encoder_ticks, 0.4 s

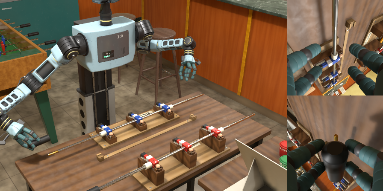R joints -31 36 58 80 98 -93 118, 285 -549 949, 60 53 -60, -71 0 -71, 26, tips 19 -21 131, 19 21 131, -19 21 131, -19 -21 131. L joints -48 22 61 126 95 -88 149, 265 407 1002, 50 -50 -71, 82 0 57, 37, tips 19 27 132, 19 -27 131, -19 -27 131, -19 27 131. Torso joints 786. Base. Camera 1645 -957 1922, -70 53 -48, 60 80 0
1696,2460,2710,2962,3164,989,3395,26,19,-21,131,19,21,131,-19,21,131,-19,-21,131,1502,2302,2739,3479,3124,1051,3742,37,19,27,132,19,-27,131,-19,-27,131,-19,27,131,786,0,0,2048

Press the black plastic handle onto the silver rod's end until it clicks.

1853,2575,2581,2680,3145,1006,3273,26,19,-21,131,19,21,131,-19,13,129,-19,-13,129,1502,2302,2739,3479,3124,1051,3741,37,19,27,131,19,-27,131,-19,-27,131,-19,27,131,786,0,0,2048
